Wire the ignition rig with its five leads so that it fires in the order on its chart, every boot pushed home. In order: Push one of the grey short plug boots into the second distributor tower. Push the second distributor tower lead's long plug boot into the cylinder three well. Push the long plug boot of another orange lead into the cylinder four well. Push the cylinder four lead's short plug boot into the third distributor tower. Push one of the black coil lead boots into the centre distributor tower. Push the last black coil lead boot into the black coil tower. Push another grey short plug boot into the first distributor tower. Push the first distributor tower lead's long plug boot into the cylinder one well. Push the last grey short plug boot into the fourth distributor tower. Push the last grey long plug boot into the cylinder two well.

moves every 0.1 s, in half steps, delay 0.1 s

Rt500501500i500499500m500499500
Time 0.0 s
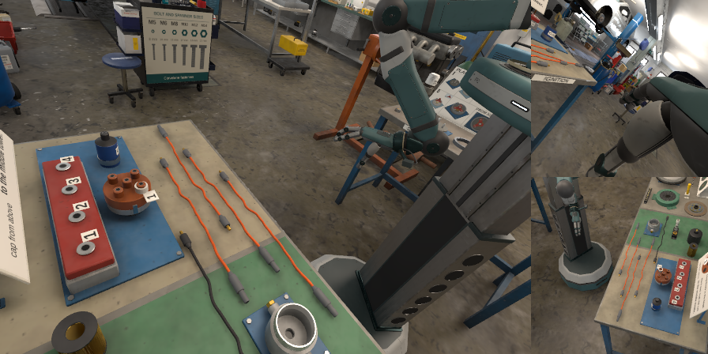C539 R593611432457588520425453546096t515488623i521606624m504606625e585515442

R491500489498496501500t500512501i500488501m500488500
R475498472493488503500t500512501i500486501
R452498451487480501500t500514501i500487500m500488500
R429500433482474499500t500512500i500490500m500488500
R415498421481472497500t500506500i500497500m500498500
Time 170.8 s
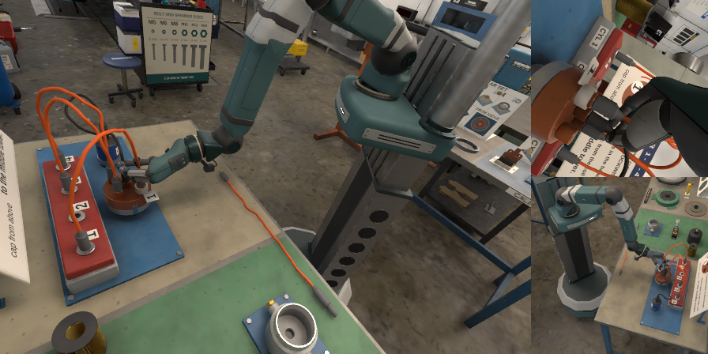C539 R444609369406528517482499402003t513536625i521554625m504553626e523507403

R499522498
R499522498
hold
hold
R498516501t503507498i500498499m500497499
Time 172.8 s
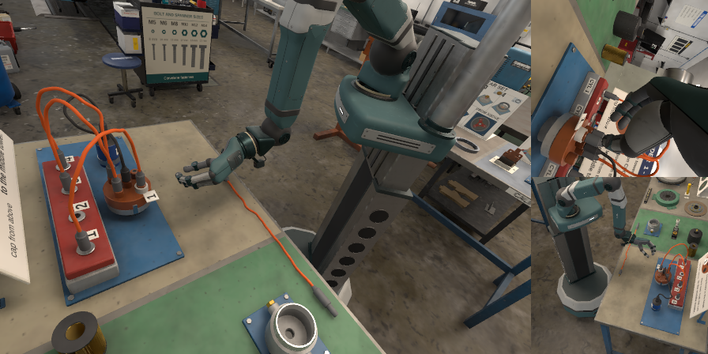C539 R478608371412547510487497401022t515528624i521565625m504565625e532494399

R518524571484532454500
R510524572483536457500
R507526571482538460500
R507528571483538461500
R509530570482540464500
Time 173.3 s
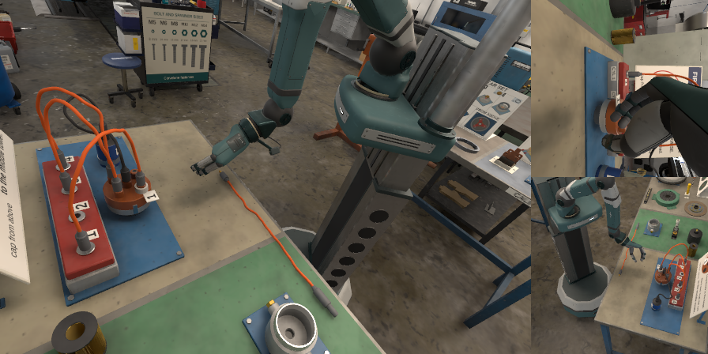C539 R484615389441578522457492410022t515528624i521565625m504565625e532486408

R512532569481542467500
R519536568481542471500
R521540563481540476500
R522542550487530484500
R518538536492518491500
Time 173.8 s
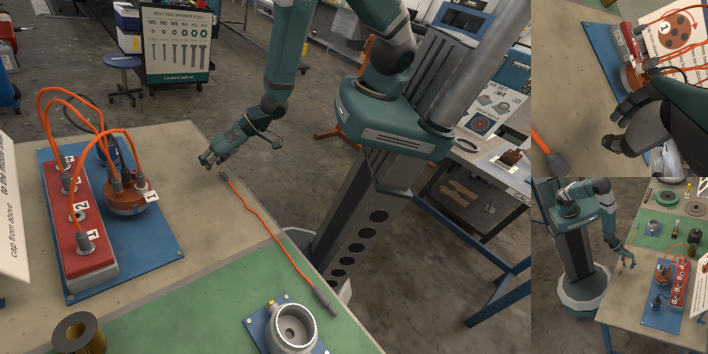C539 R489625406472593522427494432022t515528624i521565625m504565625e527487417

R511524519
R504510509499502498500
hold
R501500502500500500500
R500500500
R501500502t500496500i500504500m500503500
R509508505
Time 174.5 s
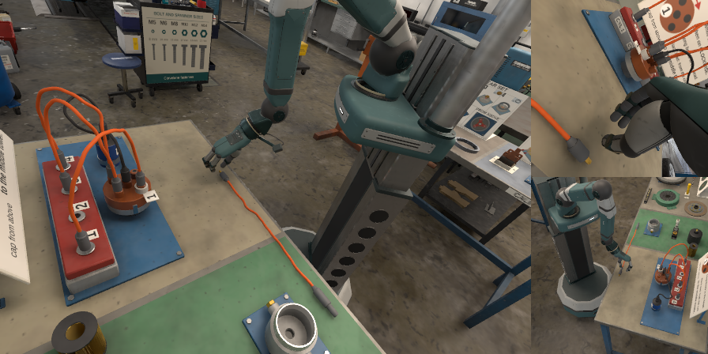C539 R492629409476594522423495437022t515528624i521565625m504565625e524492418

R520520511500502500500t500497500m500503500
R530536518
R530544520500502500500
R522544515
R511536506
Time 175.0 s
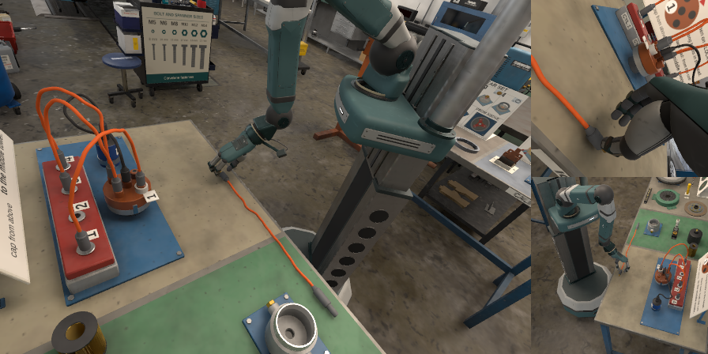C539 R497636412476594522422495438029t515525624i521569625m504569625e520498418

R503526503
R500518500
R500510500
hold
R500504500
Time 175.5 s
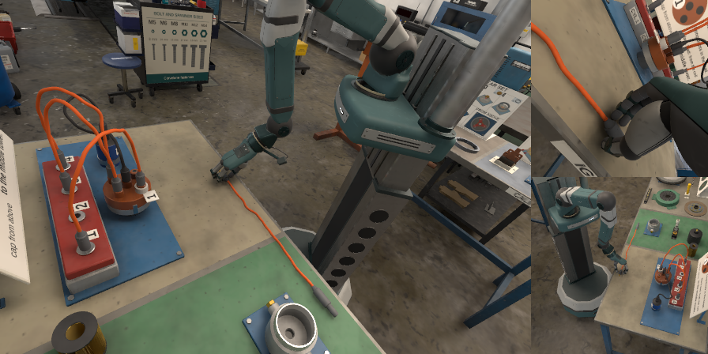C539 R498642413476594523422495438029t515525624i521569625m504569625e517505418

hold
Rt501505500i500495500m500495500
hold
Rt501506500i500494500m500495500
Rt501505500i500494500m500495500
Rt500504500i500494500m500495500
Rt500504500i500492499m500495500
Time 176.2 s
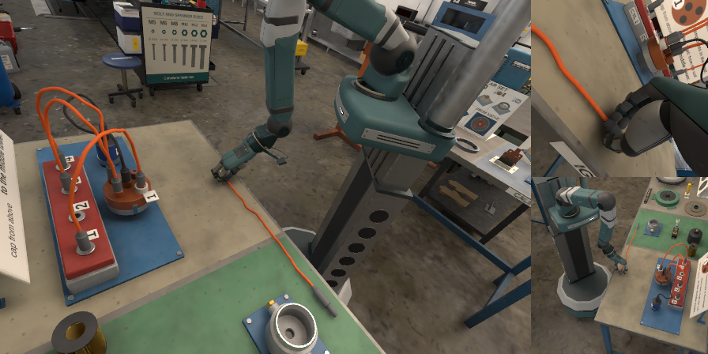C539 R498642413476594522422494438018t515531624i521565626m504563625e517505418

Rt500499500i500491499m500500499
Rt500501499i500495499m500498499
Rt501510497i500493497m500496498
Rt502520494i500488496m500493498
Rt503525491i499485494m500492497
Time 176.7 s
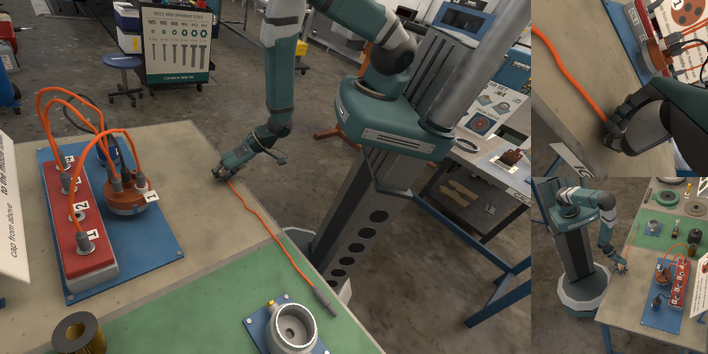C539 R498642412475594522422494438015t515531624i521561626m504560625e517505418

Rt502523492
Ri499484494
hold
hold
R502486504
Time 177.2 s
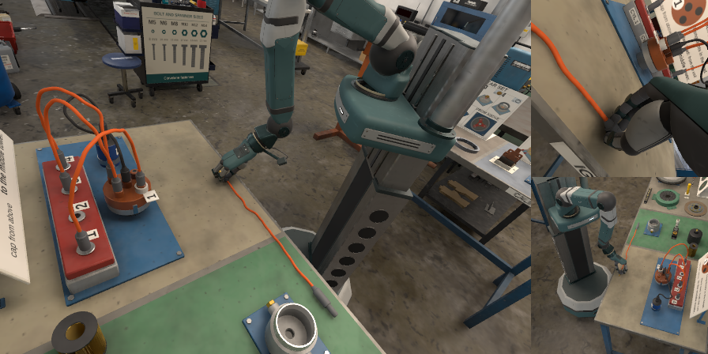C539 R498642413475594522422494438013t515533624i521561626m504560625e517505418

R499464503497502499500
R484432494488512503500t502519493i500487495m501493497
R470412487476522504500t502516495i500489497m501494498
R454422481466530506500
R443444475459536505500
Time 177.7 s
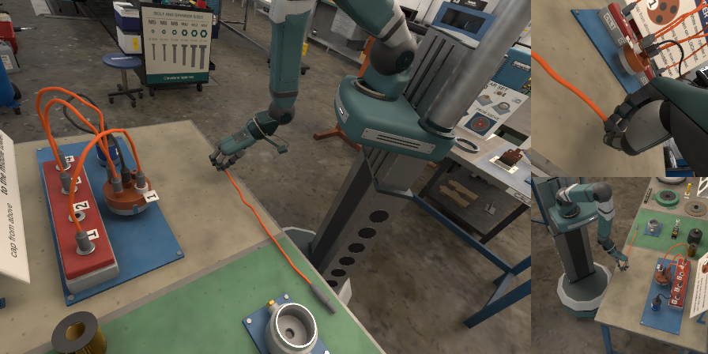C539 R494627411476596514416486448013t515532624i522561626m505560625e522494419

R436464469452536506500t502517495i499488496m500493497
R435472467450536506500
R438476468450534506500t502520493i499487495
R439478470450532505500t503522492i499486494m500492496
R438478468447530503500t503523491
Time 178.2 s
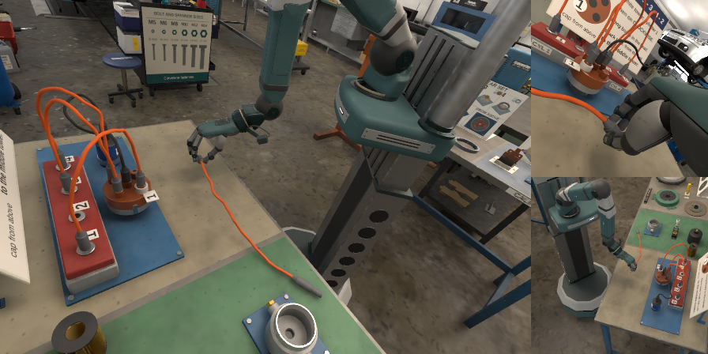C539 R478619402471594482406468486013t515532624i522560626m505560625e524490420

R440476467447530503500
R443478468446528502500
R445476469444526502500
R445476469444524502500
R445476469444522501500
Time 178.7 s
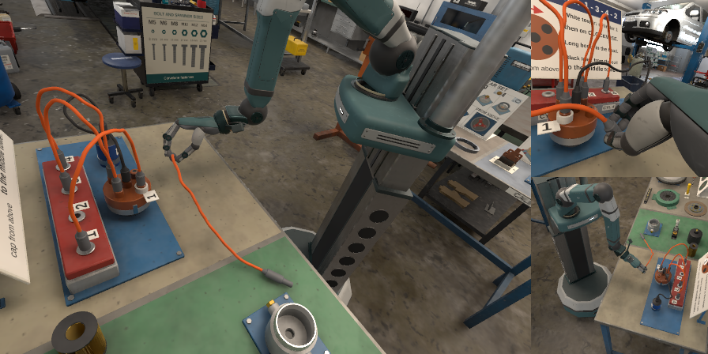C539 R463612392461576448408470525013t514533624i522560625m504560625e522495419

R446478467443520499500t504519494i498488496m500492497
R449480468443518499500t504521492i498486495
R452484471446516497500t504519494i499488496
R457488475451512497500t503517494i500489496m500493497
R465496480462510499500
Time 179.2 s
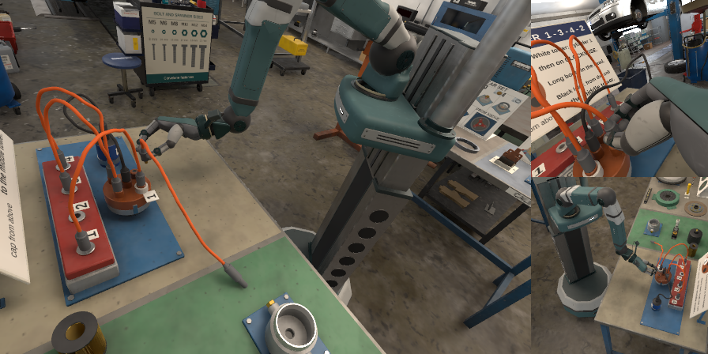C539 R449606382452545425414491550013t515532624i521561626m504560625e519501416

R475504487473506499500t502516495
R489506494487504499500i499490497
hold
hold
R500500500500500500500
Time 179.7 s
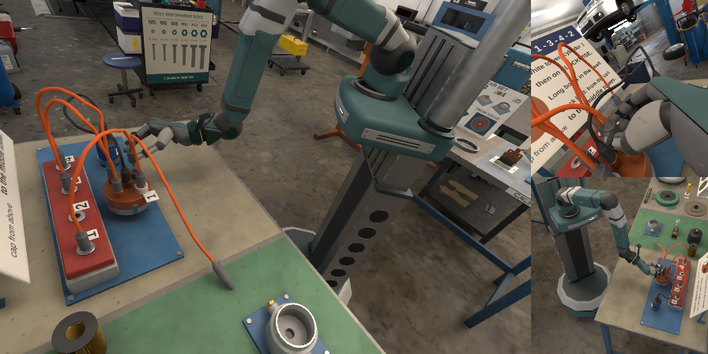C539 R444606380449533420416500554013t515532624i521561626m504560625e518507414

hold
hold
hold
hold
hold
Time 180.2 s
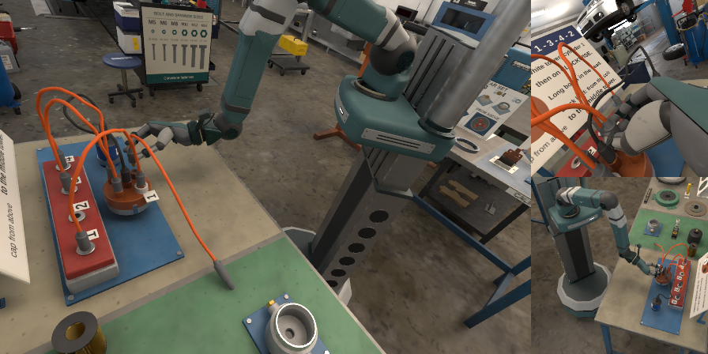C539 R444606379449533420416500554013t515532624i521561626m504560625e518507414

hold
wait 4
R501502502
R502512504
R500524504
R499522503501500502500
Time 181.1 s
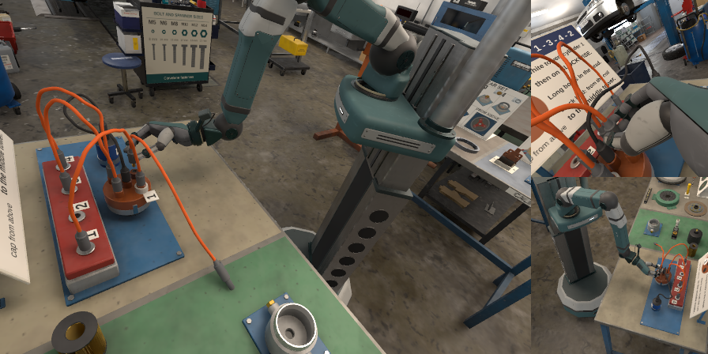C539 R444607380449533420416500554013t515532624i521561626m504560625e517507414

R501514502
R501510502
R500512500
R500510500
hold
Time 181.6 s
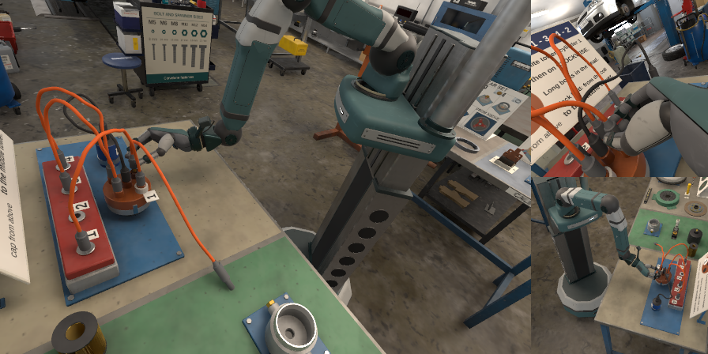C539 R444611380449532421416499554013t515532624i521561626m504560625e516512414

Rt503519494i499488496
Rt503521493i499487495m501492497
Rt503523492i499485495
hold
hold
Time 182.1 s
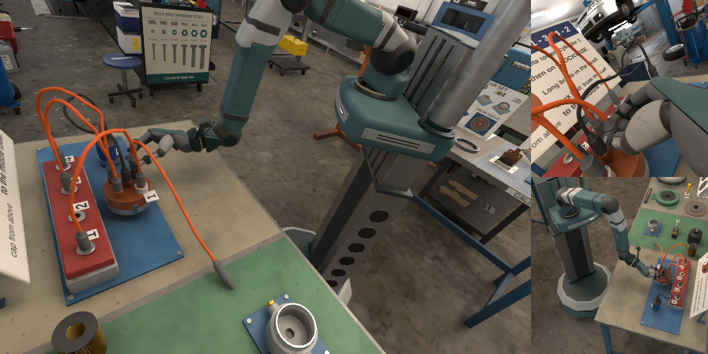C539 R444611380449532421416499554013t516532624i521561626m505560625e516512414

R500506500t503526490i499482493m500490496
R502512499t504533485i499477490m500487494
R503520497t504534484i499477489
R503524497t503536483i495476489m500487494
R502524495
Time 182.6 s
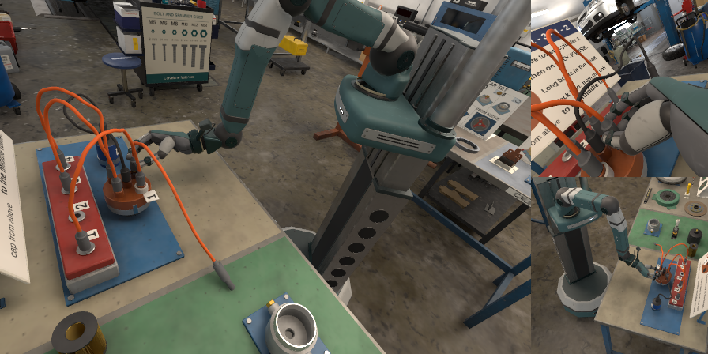C539 R445613380449532420416499554012t518532625i530557625m504559625e516514414

R502530495
R502528495m501488495
R503522497
R501522497500500496500
hold
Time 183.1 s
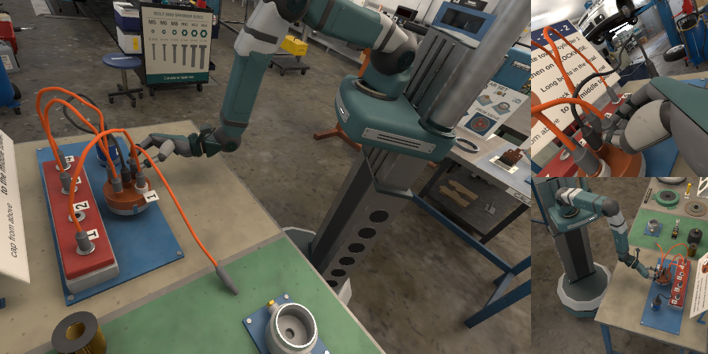C539 R445615380448531420416498554011t518533624i521560626m504559625e515517413

hold
R502522495
hold
hold
R500514496t500519494i500487496m500494498
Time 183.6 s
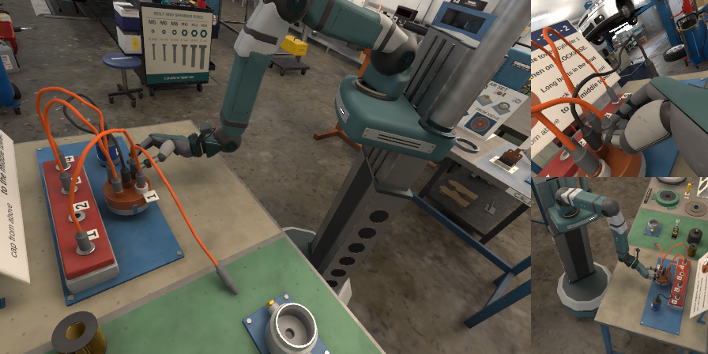C539 R445615380448531420416498554011t519533624i521560626m504559625e515517413

R501506497501500497500t499500500i500499500m500499500
R499502498500500500500t500498500i500502500m500502500
R500498500t500496500i499504500m500504500
R507496510500502500500t499492499i499509499m500510500
R519492524502502499500t498493499i500508499m500511500
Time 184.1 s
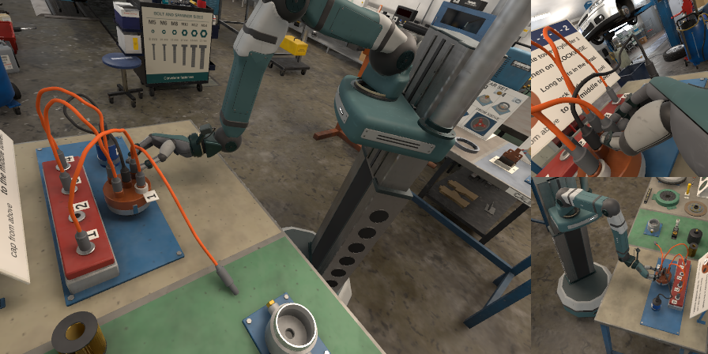C539 R445615380448531420416498554019t519530625i521564626m504562625e515516414

R549492538513500499500t497496500i500504500m500505501
R577492541525496498500i501500500
R589494514538488497500
R583496481547478497500t499501500
R573498453549470498500
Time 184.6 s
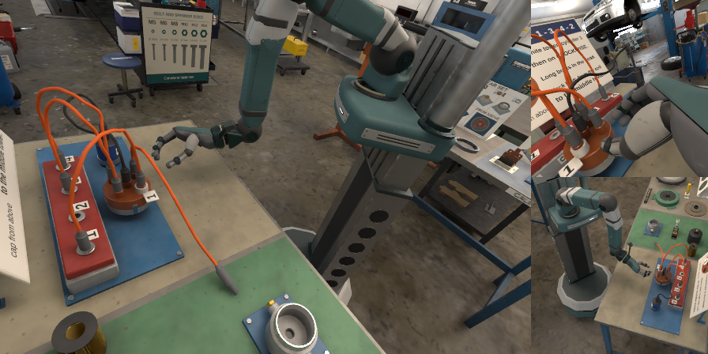C539 R461613387452548426414489549030t515524624i521569626m504569626e517508416

R566498441548466499500
R561498434546464500500
R557498431545462502500
R555500430543460503500
R553500431542460506500
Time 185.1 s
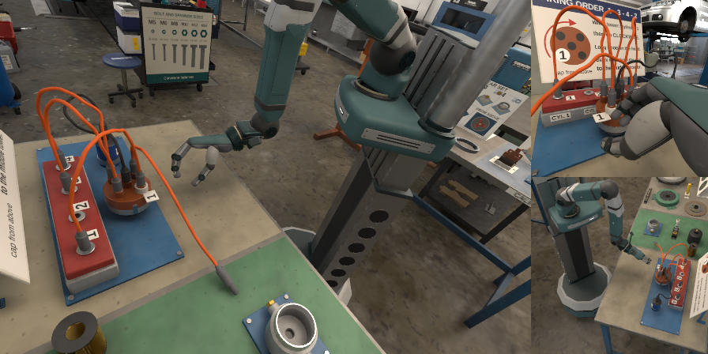C539 R477614373472576441404474513029t515525624i521569625m504569626e525497408

R554502433541460508500
R554504433539458509500
R552504434535458511500
R552504434536458513500
R552504434534456513500
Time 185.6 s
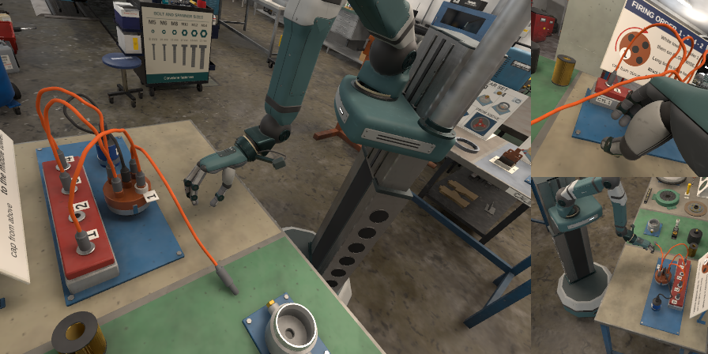C539 R491616358482591462410469468029t515525624i521569625m504569626e534491399

R552506434532456514500
R553508436531456517500
R553510436531456517500
R550514435529456516500
R545518439526460515500
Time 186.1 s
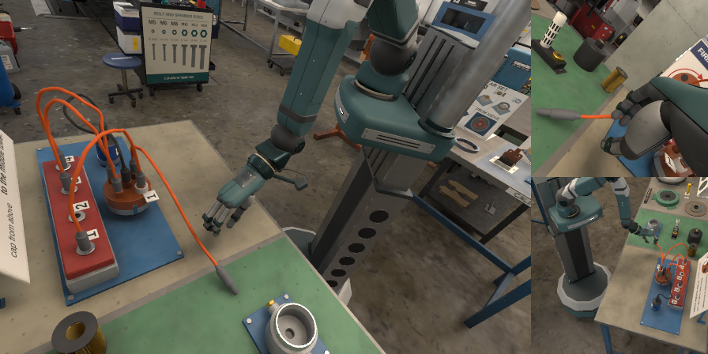C539 R503618343479596483436473428029t515525624i521569625m504569626e543489390

R534522448519468514500
R522524460512478508500
R512516477506488504500
R507506491
hold
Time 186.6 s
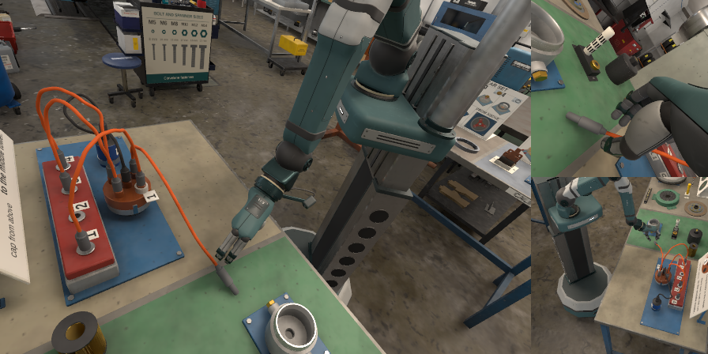C539 R509623333474596491455479413029t515525624i521569625m504569626e547493383

hold
R500512491499498503500
R501524482499494507500
R501540473498490510500
R499548472497490512500
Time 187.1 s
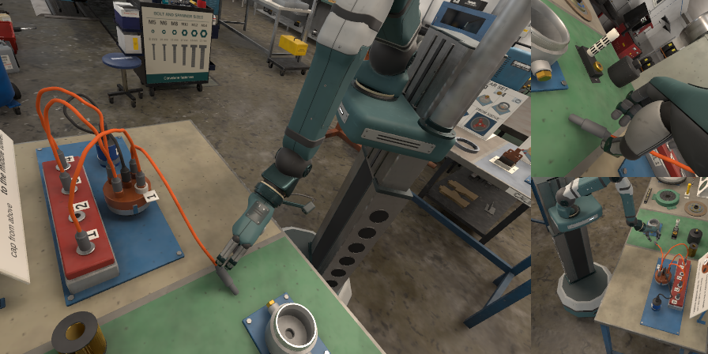C539 R509626330471595489458477412029t515525624i521569625m504569626e547495381

R496544480
R492534491
R492524497498500501500
R494518501
hold
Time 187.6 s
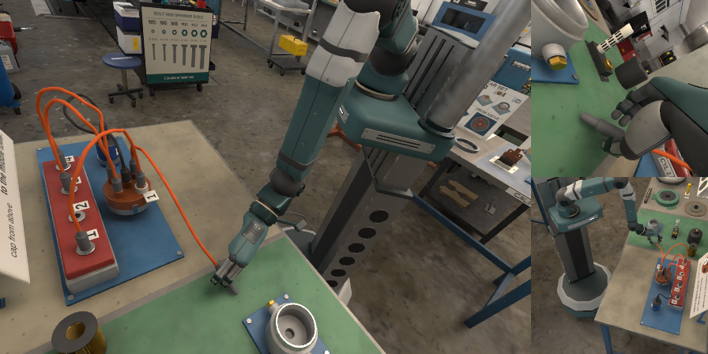C539 R508635327467593487462474411029t515525624i521569625m504569626e545506377

R500502500500500500500
hold
R500500500
hold
R498500501502506490500
R497498499504510483500
R497498499503508486500
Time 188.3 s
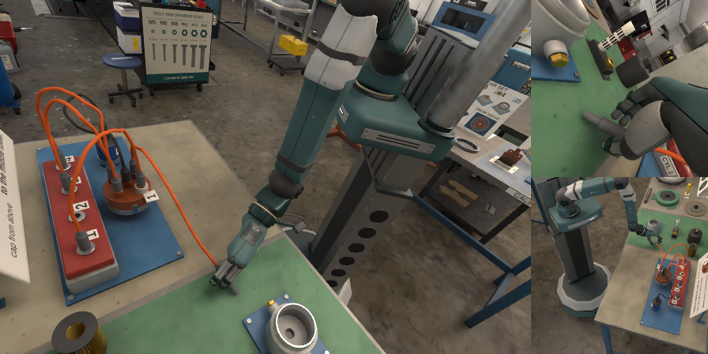C539 R507636327469594488460475412029t515525624i521569625m504569626e544507376

hold
hold
hold
Rt500505500i500495500m500494500
hold
Rt500505500i500494500m500494500
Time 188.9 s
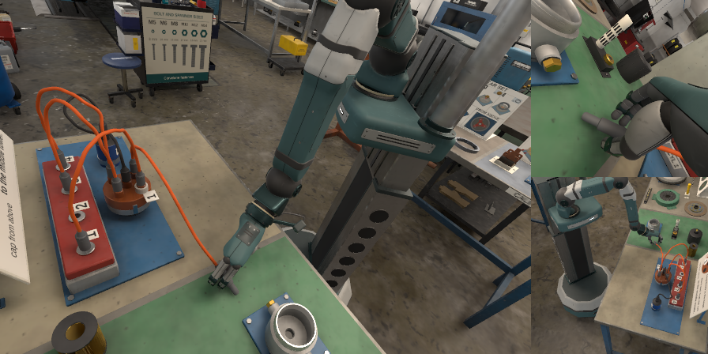C539 R507636327474596490456479413027t515526624i521568626m504568626e544506377

Rt500504500i500494500m500494500
Rt500504500i500494500m500494500
Rt500499500i500494500m500497500
Rt501509497i499495498m500497498
Rt502519494i499490496m500495497
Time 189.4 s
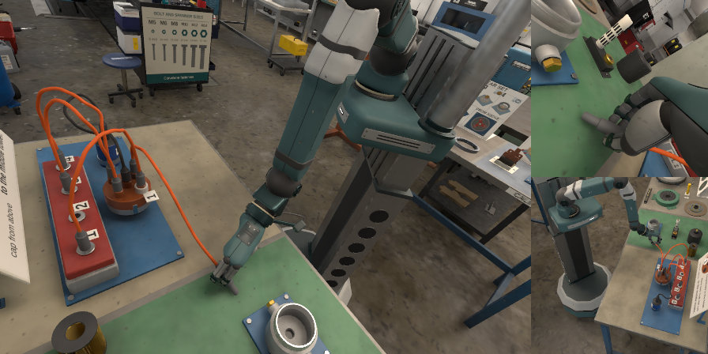C539 R507636327474596490456479413016t515529625i521560626m504560626e545506377

Rt503527490i499486494m500493496
Rt502525491
Ri499484494m501492497
hold
hold
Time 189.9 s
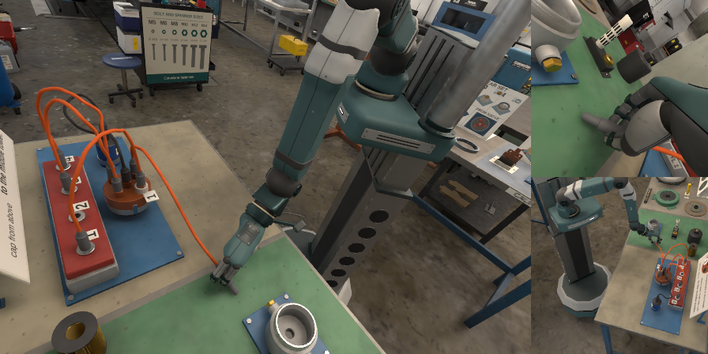C539 R507636327474596490456479413012t515532624i521560625m504559625e545506377

R498484501
R496464502
R482436504504498505500
R465420509508494509500
R438420514512492519500
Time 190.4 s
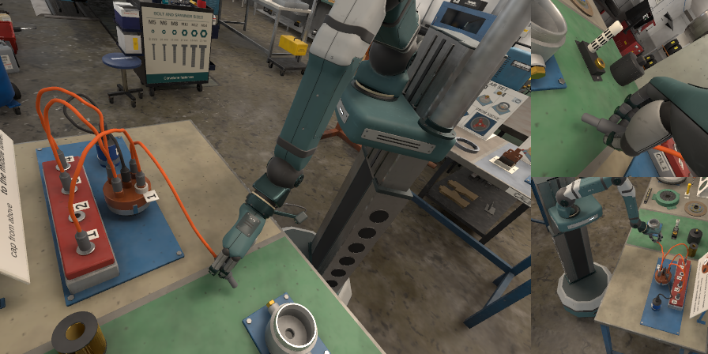C539 R505627327472596491457480412012t515532624i521560625m504559626e546500379

R421432519513490525500
R407448521515488530500
R400462522514488533500
R395474520514488537500
R393480520513490540500
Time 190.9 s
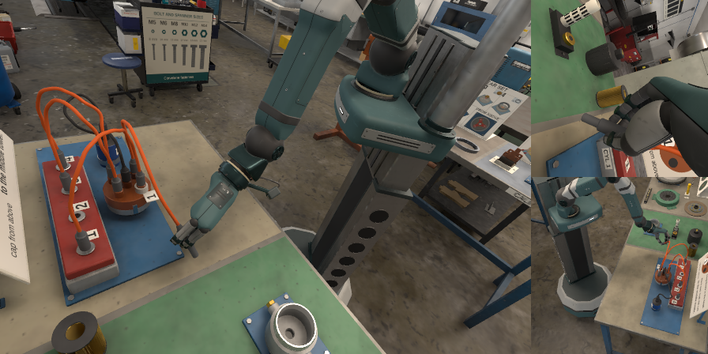C539 R482613332450587499471482406012t515532624i521559625m504559626e543491388

R394486522513490540500
R392490523515492539500
R393492525517494539500
R394494527517494539500
R395496528519496538500
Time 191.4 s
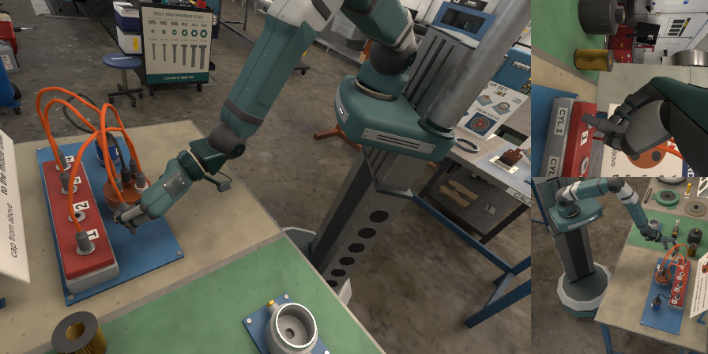C539 R454609337423564504484487402012t515532624i521560625m504559626e533499392

R397498530519498533500
R409500527516498528500
R428502520512500523500
R452506514510500518500
R467510510507500512500
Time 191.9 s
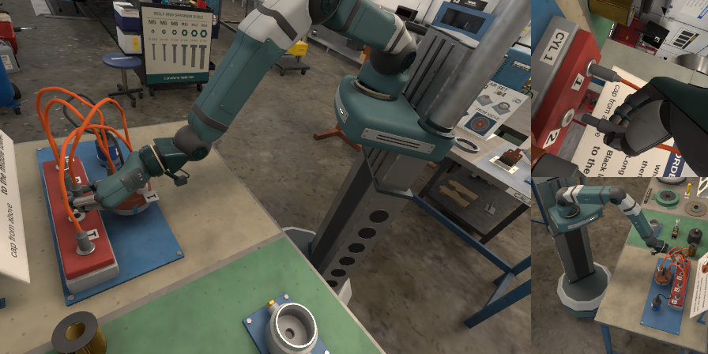C539 R430608344410542511487498401012t515532624i521560626m504559626e525511396

R483508505
hold
hold
hold
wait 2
R501500497
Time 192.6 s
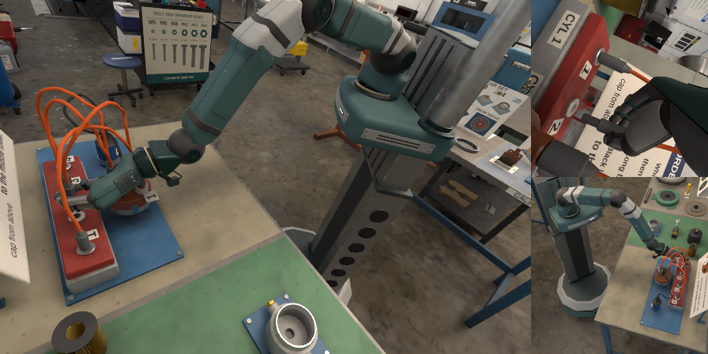C539 R427609345408538512487500401012t515532624i521560626m504559626e523516396

hold
R502500499
hold
hold
R497510499495502493500
R497520497488506488500
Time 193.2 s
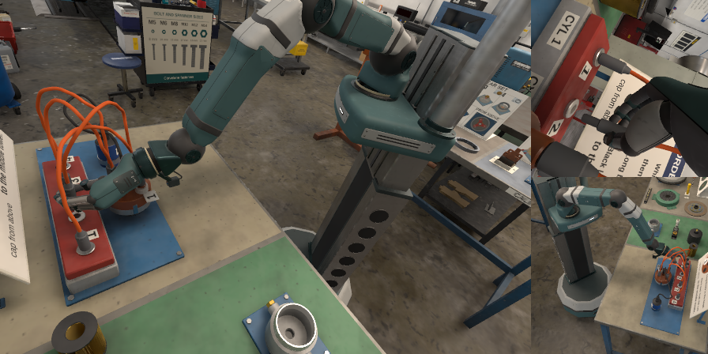C539 R427609344408538511487500401012t515532624i521560626m504559626e523516396

R497522497491504489500
R499514498
R500510500
R502510499
R500508500
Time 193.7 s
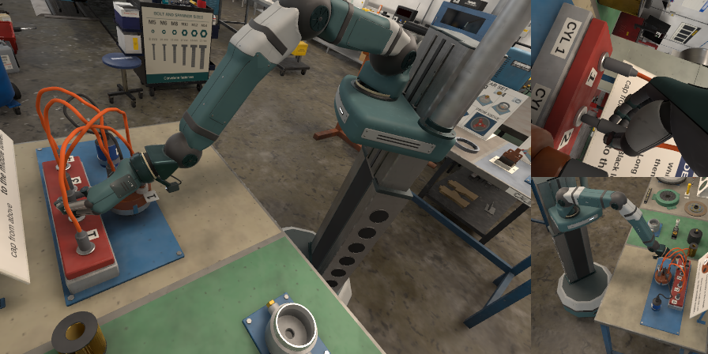C539 R427614344411544512485496401012t515532624i521560625m504559626e523519396

hold
hold
R502500499
R502494499
R497494499
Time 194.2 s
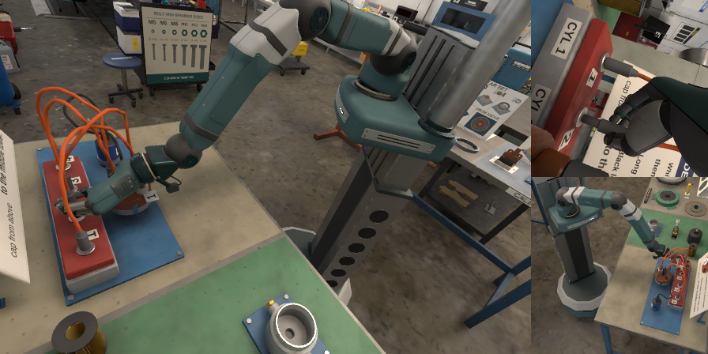C539 R427614344411544512485496401012t514532624i521559625m504559626e523519396

R495498498
R497506499
R500510500t504524491
R500508500
hold
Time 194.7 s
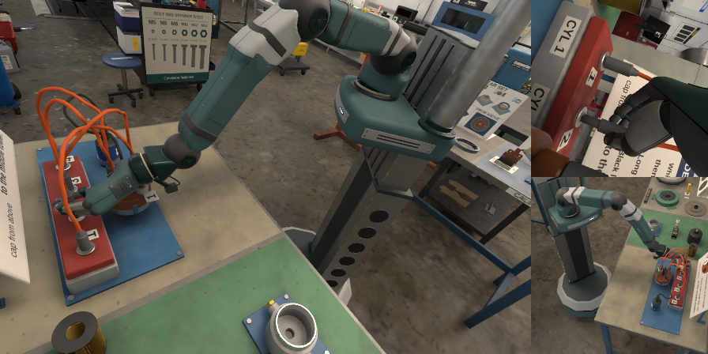C539 R426614344411544512485495401012t514532624i521559625m504559626e523520396

hold
hold
R502500499
R503494501
R505494502
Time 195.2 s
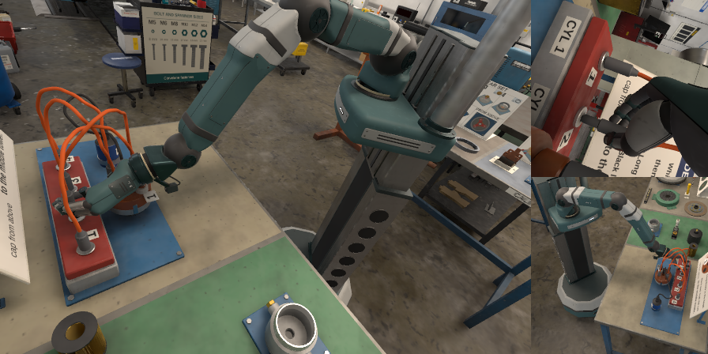C539 R426613344411544512485496401012t515532624i521560626m504559626e523520396

R508498503
R507504501
R503510501
hold
hold
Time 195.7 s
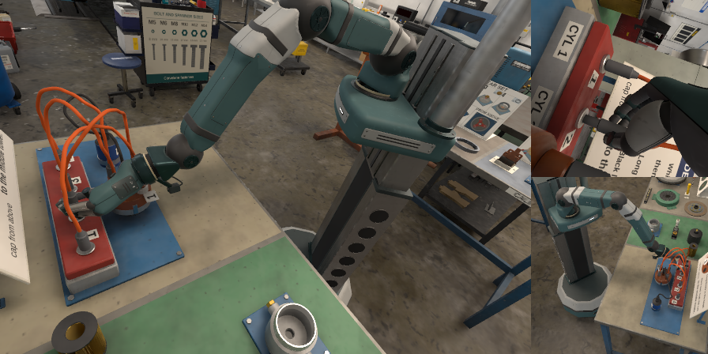C539 R428614344411544512485496401012t515532624i521560626m504559626e523519396

hold
R499508498501500497500t504528489i499481492m500490495
R497518499502500495500t505533485i499478490m500488494
R498524501t505534484
R501526502t506534484
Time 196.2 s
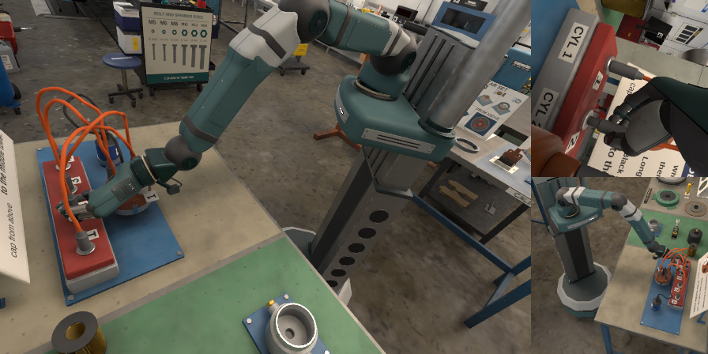C539 R427616344412546512485497401012t515532624i522559625m504559625e523520396

R502526504
R502530506501500497500
R501536508
R501540508
R501530506
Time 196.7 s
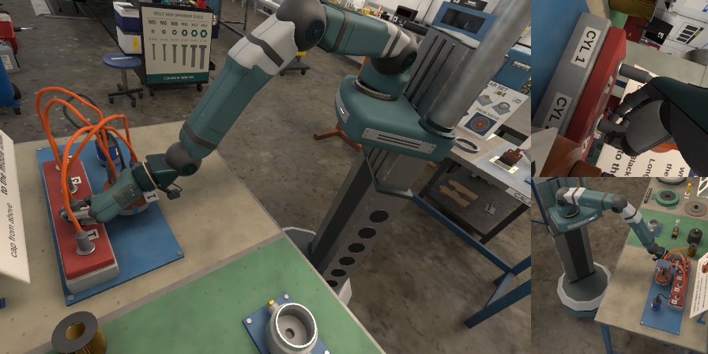C539 R427620344412546512484496401011t514533624i523559625m503560625e522524395

R502528504t506533485
hold
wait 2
R501516502501500497500t503518494i498489496m501493497
R501506502t501500500i500499500m500499500
R500500500502500499500t500498500i500502500m500502500
